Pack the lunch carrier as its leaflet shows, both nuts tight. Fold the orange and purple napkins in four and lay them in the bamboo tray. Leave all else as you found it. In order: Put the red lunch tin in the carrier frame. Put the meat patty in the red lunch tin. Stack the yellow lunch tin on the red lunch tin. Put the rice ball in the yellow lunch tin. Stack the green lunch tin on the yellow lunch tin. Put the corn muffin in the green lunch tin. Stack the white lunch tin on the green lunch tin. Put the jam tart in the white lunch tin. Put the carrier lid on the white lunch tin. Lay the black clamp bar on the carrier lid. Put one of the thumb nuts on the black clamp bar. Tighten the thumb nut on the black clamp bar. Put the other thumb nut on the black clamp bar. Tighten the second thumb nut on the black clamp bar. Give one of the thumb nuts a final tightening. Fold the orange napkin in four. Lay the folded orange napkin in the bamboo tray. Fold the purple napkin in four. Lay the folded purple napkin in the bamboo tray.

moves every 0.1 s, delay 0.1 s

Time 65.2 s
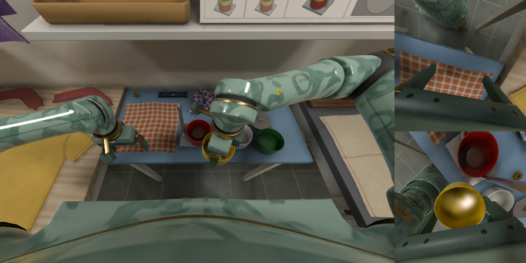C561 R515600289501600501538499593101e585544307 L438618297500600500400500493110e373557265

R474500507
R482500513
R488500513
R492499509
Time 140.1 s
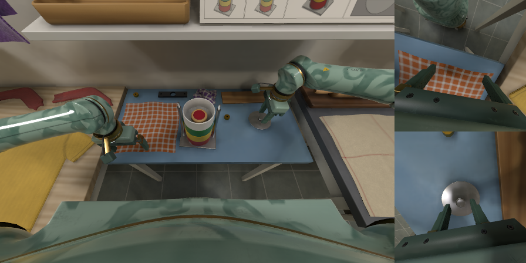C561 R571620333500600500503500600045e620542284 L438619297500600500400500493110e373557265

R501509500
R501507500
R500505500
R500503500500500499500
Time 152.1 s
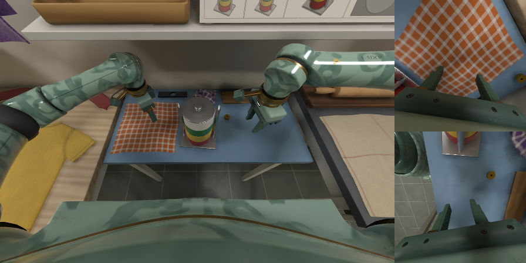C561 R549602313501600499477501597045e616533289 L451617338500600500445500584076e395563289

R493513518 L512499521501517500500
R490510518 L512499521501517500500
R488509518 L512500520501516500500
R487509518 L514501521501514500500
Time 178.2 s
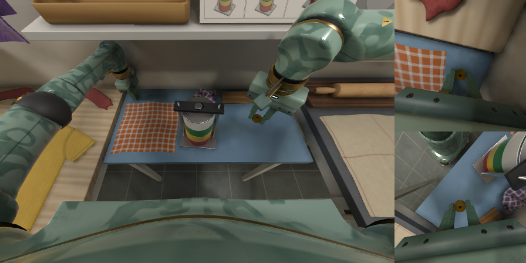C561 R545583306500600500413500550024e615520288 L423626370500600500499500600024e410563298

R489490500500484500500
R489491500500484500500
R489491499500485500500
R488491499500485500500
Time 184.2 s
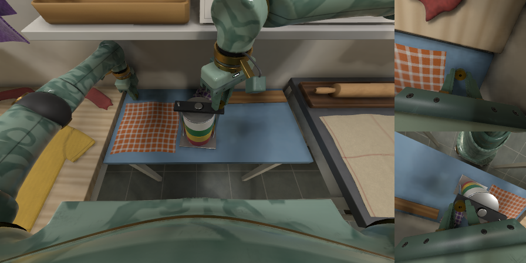C561 R517575313500600500418500442024e588511302 L423626369500600500499500600024e410563298

R500501500500519500500
R500501500500536500500
R500501499500544500500
R500501499500546500500
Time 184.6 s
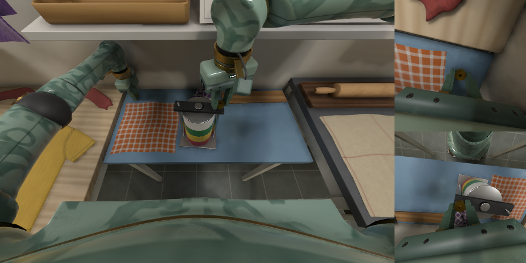C561 R517575313500600500406500467024e588512303 L423626369500600500499500600024e410563298

R500501499500546500500
R499501499500546500500
R499501499500546500500
R499501499500546501500
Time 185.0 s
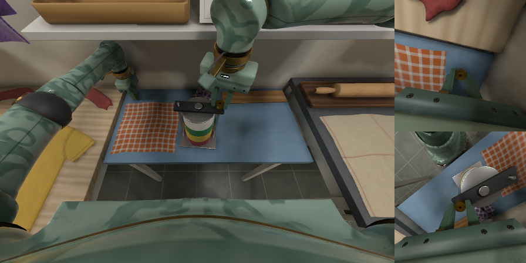C561 R517575313500600500406500535024e588514303 L423626369500600500499500600024e410563298

R499501500500546501500
R499501500500546501500
R499501500500546501500
R499501500500543501500e499513503
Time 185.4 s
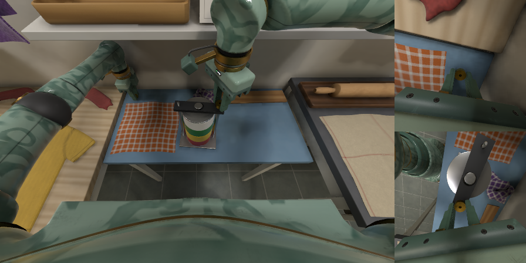C561 R517575313500600500459500591024e588517304 L423626369500600500499500600024e410563298

R499501500500527500500
hold
R499501500500502501500
hold
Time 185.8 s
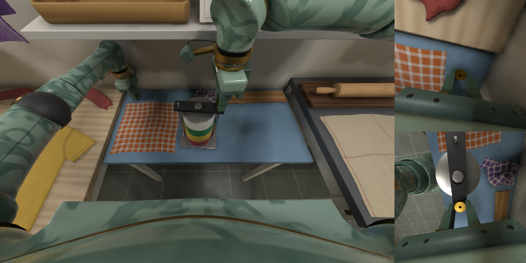C561 R517575313501600500490500599024e589520305 L423626369500600501499499600024e410563298

hold
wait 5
R499501500501500500512
hold
R499500500500498500500
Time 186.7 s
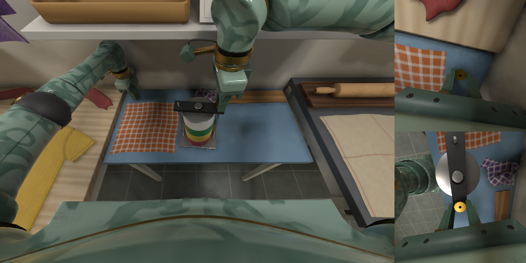C561 R517575313501600500490500600037e589520305 L423626369500600500499500600024e410563298

R500499500500482500500
R500499500500464500500
R500499499500457500500
R500500499500455500500
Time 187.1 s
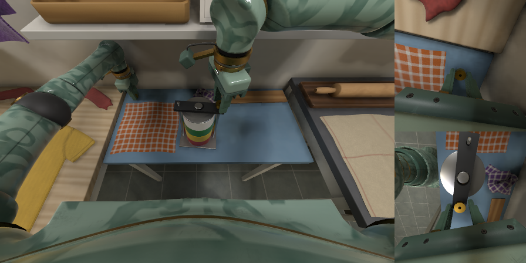C561 R517575313501600500463500593036e589518304 L423626369500600501499499600024e410563298

R500500499500455500500
R500499500500455500500
R500499500500455500500
R500500499500455499500
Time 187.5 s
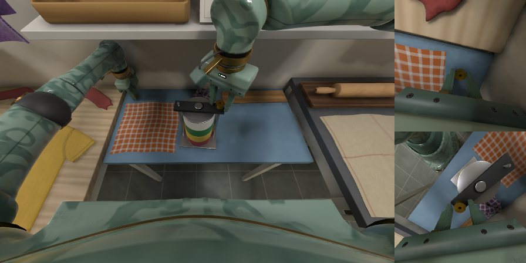C561 R517575313500600500412500548036e588515303 L423626369500600501499499600024e410563298

R500500499500454500500
R500499500500454500500
R500499500500455500500
R500499499501457499500
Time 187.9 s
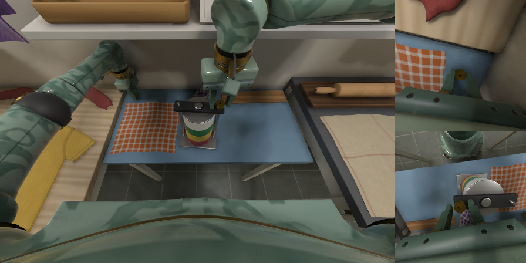C561 R517576313500600500402500480036e588512303 L423626369500600501499499600024e410563298

R500499499501472500500
R500500499500490500500
hold
hold
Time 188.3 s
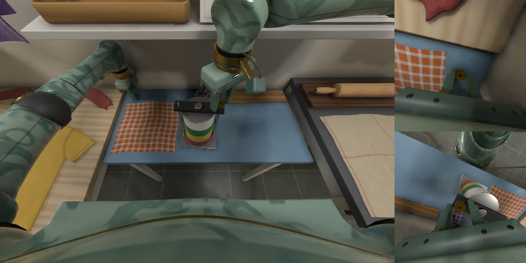C561 R517575313500600500419500441036e588510302 L423626369500600501499499600024e410563298

R500499500500501500464
hold
R500499499500500500500
hold
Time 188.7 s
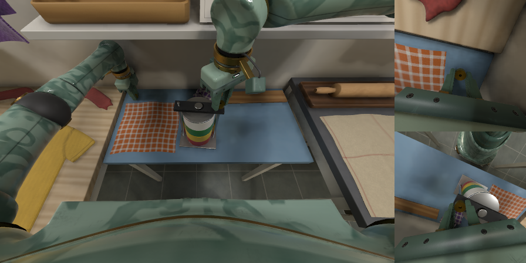C561 R517575313500600500419500442024e588510302 L423626369500600500499500600024e410563298

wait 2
R500500500
R500501500500503500500
R500501500500519500500
R500501500500537500500
R500501499500545500500
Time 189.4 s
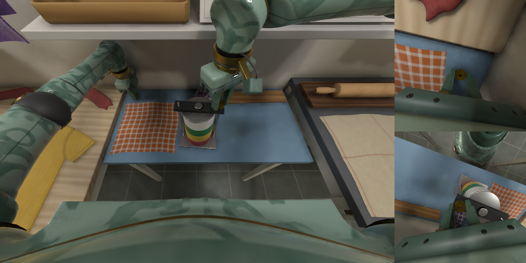C561 R517576313500600500412500452024e588511302 L423626369500600501499499600024e410563298

R500501499500546501500
R500501499500546501500
R499501499500546501500
R499501499500546501500e500512503
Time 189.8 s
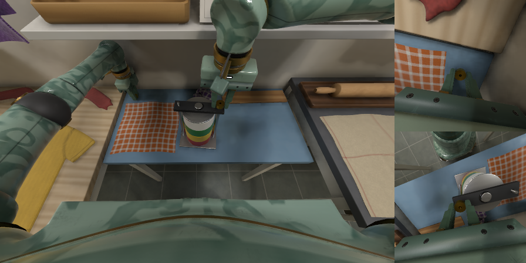C561 R517576313501600500401500510024e588513303 L423626369500600500499500600024e410563298

R499501499500545501500
R499501500500546501500
R499501500500546501500
R499501500500546501500
